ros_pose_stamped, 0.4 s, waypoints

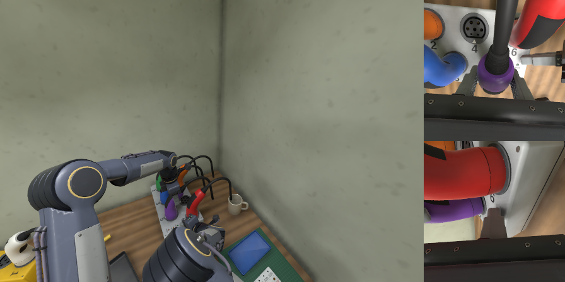R 468 158 924, 52 66 -54, -34 -42 -84, 0. L 536 201 1019, 2 -3 -100, -85 -52 0, 50. Base. Camera 58 4 1610, 86 5 -51, 5 -100 0
right_pose: {position: {x: 0.4682, y: 0.1577, z: 0.9241}, orientation: {x: -0.829, y: 0.289, z: -0.156, w: 0.452}}
right_gripper: {position: 0.0000}
left_pose: {position: {x: 0.5355, y: 0.2006, z: 1.0194}, orientation: {x: 0.873, y: -0.487, z: 0.018, w: 0.010}}
left_gripper: {position: 0.0495}
base: {forward: 0.0000, left: 0.0000, turn_left: 0.000}

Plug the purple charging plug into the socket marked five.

right_pose: {position: {x: 0.4665, y: 0.1536, z: 0.9081}, orientation: {x: -0.837, y: 0.293, z: -0.154, w: 0.435}}
left_pose: {position: {x: 0.5312, y: 0.2064, z: 0.9994}, orientation: {x: 0.873, y: -0.487, z: 0.003, w: 0.016}}
left_gripper: {position: 0.0395}
base: {forward: 0.0000, left: 0.0001, turn_left: 0.001}
